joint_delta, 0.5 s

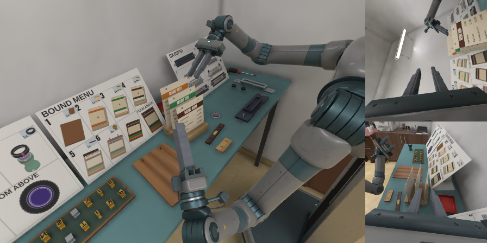R joints 73 16 -50 99 -94 76 -6, 612 118 1080, 7 77 -64, 99 -14 -5, 28. L joints 13 10 71 123 -63 86 -136, 405 458 1098, 68 -54 50, 48 -20 -86, 35. Torso joints 642. Base. Camera 124 747 1454, 53 -57 -63, -77 -64 -5

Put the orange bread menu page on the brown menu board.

R500500500501499500501500 L513476513460550565364500
